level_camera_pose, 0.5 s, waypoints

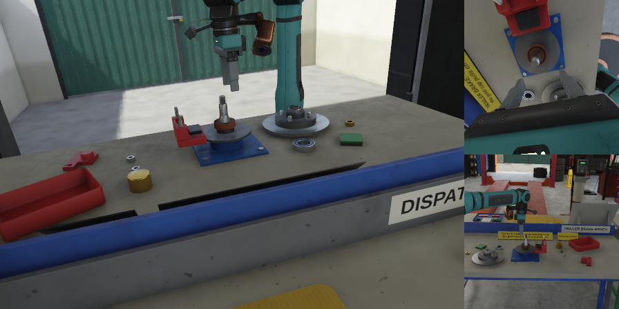R -21 196 865, 1 100 0, -26 0 97, 70. Camera 371, -3 42 91, 100 8 0
R495549466501600500474500597070

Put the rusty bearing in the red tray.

R489551463500600500474500597070
